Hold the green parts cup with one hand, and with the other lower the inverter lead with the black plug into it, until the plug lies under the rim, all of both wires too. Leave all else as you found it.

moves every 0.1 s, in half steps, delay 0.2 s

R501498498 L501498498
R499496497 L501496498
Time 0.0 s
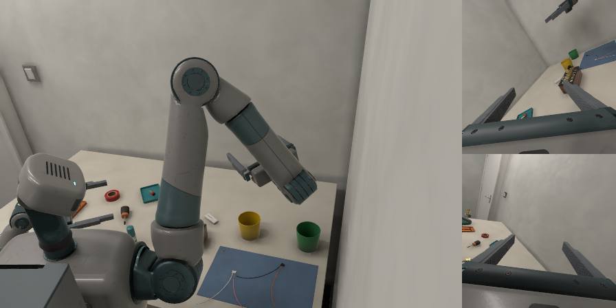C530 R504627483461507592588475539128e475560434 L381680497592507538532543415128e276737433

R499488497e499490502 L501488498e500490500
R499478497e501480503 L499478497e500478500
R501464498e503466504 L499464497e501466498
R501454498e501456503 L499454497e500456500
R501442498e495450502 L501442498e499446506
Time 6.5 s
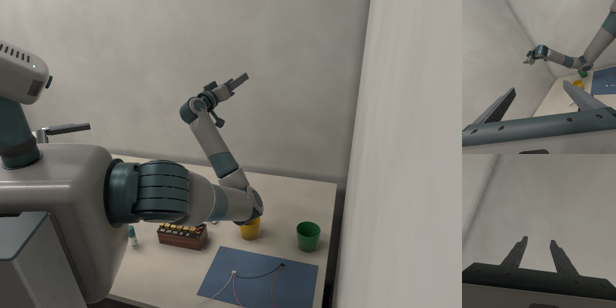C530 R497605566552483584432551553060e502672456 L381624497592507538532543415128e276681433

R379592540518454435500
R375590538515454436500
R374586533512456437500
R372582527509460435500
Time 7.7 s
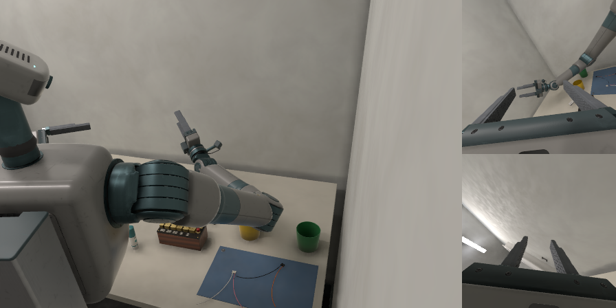C530 R430646579450462578509588548060e512665457 L381624497592507538532543415128e276681433

R366548418529490397500
R384544400520492407500e453568464
R411538389506496427500e446578450
R439532387490502451500e447576444
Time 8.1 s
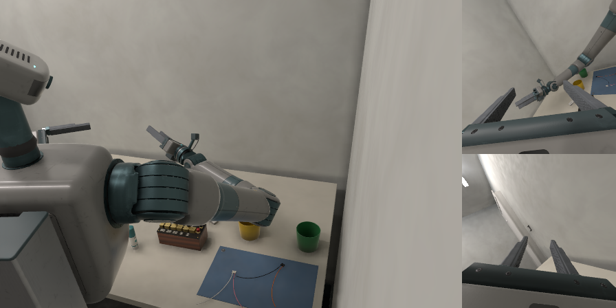C530 R406655568430488570553558562060e507671455 L381624497592507538532543415128e276681433

R461528391474506475500e450568443
R477522400467508491500e454556452
R483516419464508501500e461540466
R488512441470506503500e472526480
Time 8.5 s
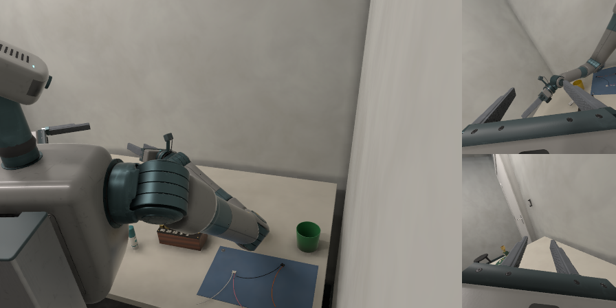C530 R395661549430512571567545559060e498684445 L381624497592507538532543415128e276681433

R493506468480502504500e484512492
Re494504499
hold
hold
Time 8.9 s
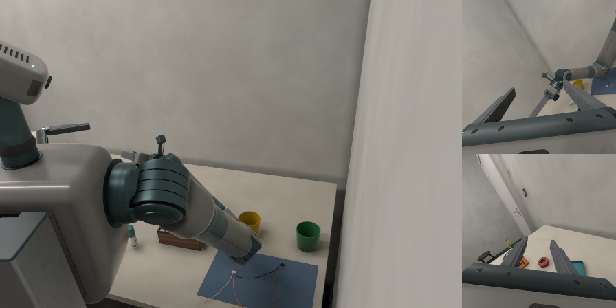C530 R393663540432522570569554549060e494687442 L381624497592507538532543415128e276681433

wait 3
R500498496
R500496496
hold
hold
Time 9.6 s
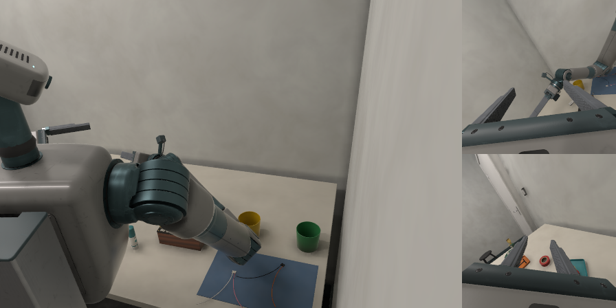C530 R393663540432523570568555548060e494687442 L381624497592507538532543415128e276681433

hold
hold
B500500497
B500501490
B500501481
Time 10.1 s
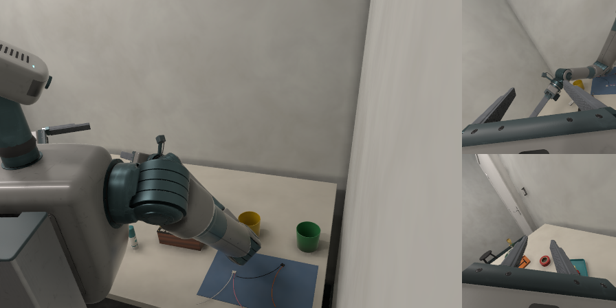C530 R393663540432523570568555548060e494687442 L381624497592507538531543415128e276681433

B499501472
B499502464
B500503457
R501498496 B500503450
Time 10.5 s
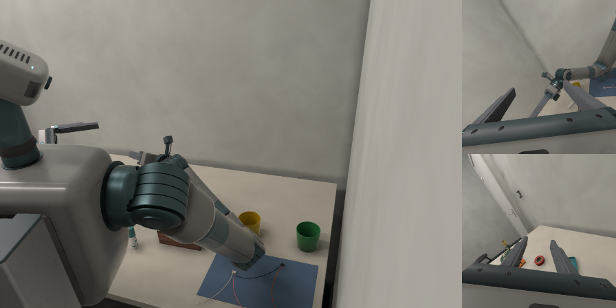C530 R406663539438523575572555543060e498687433 L391624498595507530524543413128e281681442

B499503443
B499504436
B499504431
B499504427
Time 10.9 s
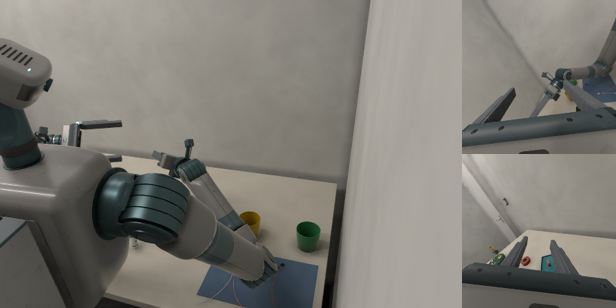C530 R432663535452523585578555530060e505687415 L410624497599507514509543410128e292681461

B499504424
B499505421
B499505419
B499505418
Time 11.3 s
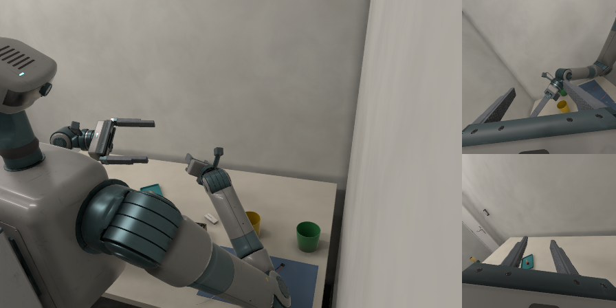C530 R465663522472523593583555511060e509687389 L435624490599507491488543410128e312681483

B499505419
B499505420
B499504422
B499504424
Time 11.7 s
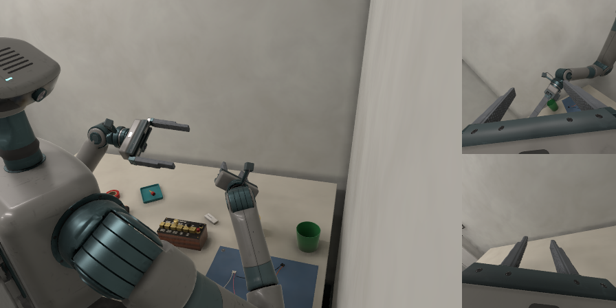C530 R497663501496523597583555490060e506687361 L460624477594507466467543416128e339681500

B499504428
B499504433
B499504439
B500504445
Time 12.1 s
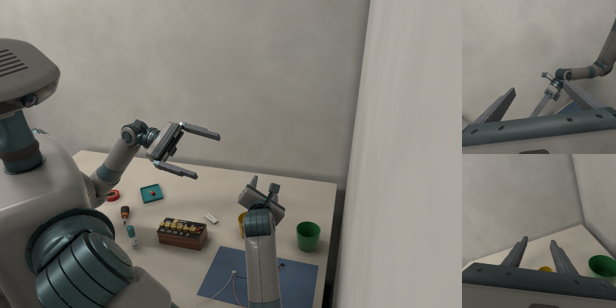C530 R520663475518523596579555472060e498687336 L478624460584507447449543425128e365681509

B500503451
B499502458
B499502467
B500501475
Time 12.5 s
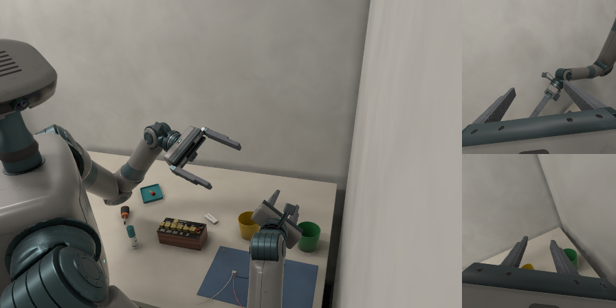C530 R532663456532523592574555461060e489687321 L489624447575507434438542434128e385681512

B500501483
B500501492
hold
hold
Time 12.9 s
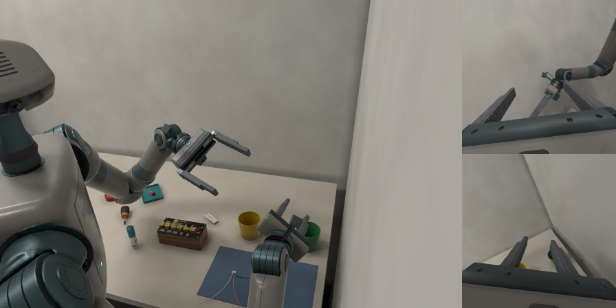C530 R536663448537523590571555457060e486687316 L492624442571507430435543437128e392681513

hold
hold
E503500
E519502
E545504
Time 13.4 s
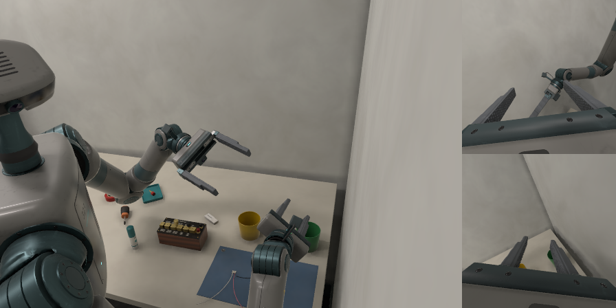C530 R536663448537523590571555457060e486687317 L492624442571507430435543437128e391681513

E577507
E607510
E632512
E647514
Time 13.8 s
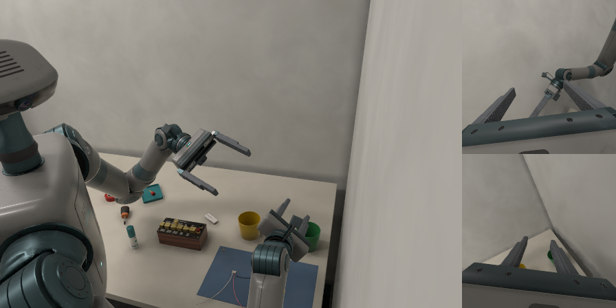C530 R536663448537523590571555457060e486687317 L492624442572507430435543437128e391681513

E654514
E650514
E636512
E613510
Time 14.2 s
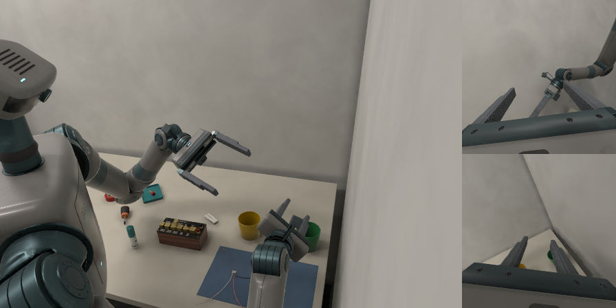C530 R536663448537523590571555457060e486687317 L492624442572507430435543437128e391681513

E583508
E549505
hold
hold
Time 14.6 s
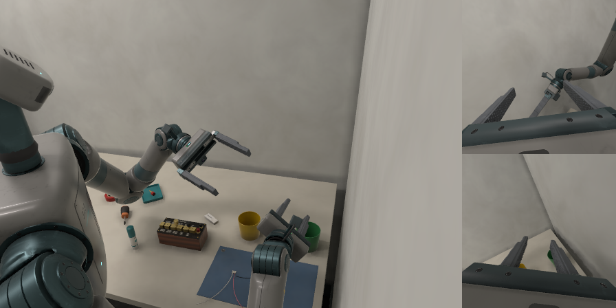C530 R536663448537523590571555457060e486687317 L492624442572507430435543437128e391681513

hold
hold
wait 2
R494508498496500499500 L510510507502500504500
R492518497490502497500 L522526517504502508500
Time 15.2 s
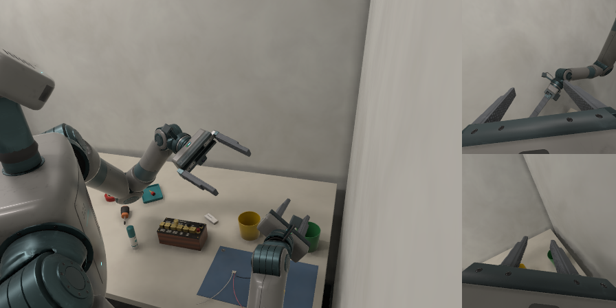C530 R536663448537523590571555457060e486687317 L492624442572507430435543437128e391681513

R488532496482504494500 L540546533505502514500
R482544497475504493500 L554562544505504519500
R478552496471506492500 L564574554507504523500
R479556494469506491497e493508522 L569580558508504526500
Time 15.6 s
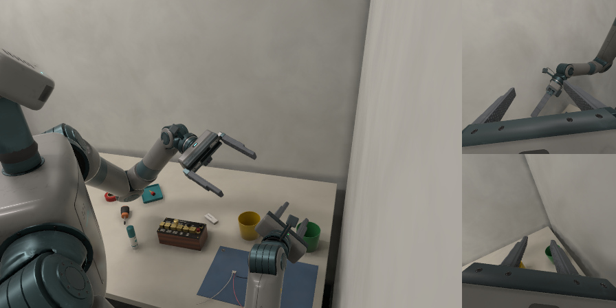C530 R534668448539530587572549451060e485687317 L498630447570514430431539439128e392679515

R478558493469506491500e492510524 L572584561509504527500
R478558493469506491500e492508527 L571584562509504527497
R478558493468506493500e495506526 L571584562512504527500
R479558491466506492500e495504529 L571584562512502527500
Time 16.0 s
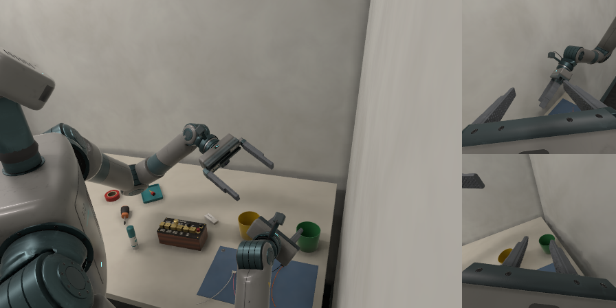C530 R530678447544543579572535441057e484689321 L510645458564527428424530443125e398674518

R479558491466506492500e496504532 L572584563512502527500
R481556493467506490500e497504533 L572584563509502527500
R483554492467506490500e498504536 L571584562509502527500
R485552493469506491497 L572584561509502527500
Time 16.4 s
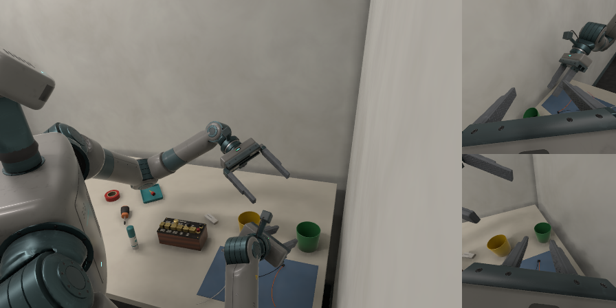C530 R527688446550555568572518433057e483690326 L523660469557541429418521447125e409670520

R488552496472506494500 L571584562511504529500
R493554500476504494495 L571584562511504529497
R503564510485502496500 L569586558511504529500
R512572517491500498497 L565588550512502527500
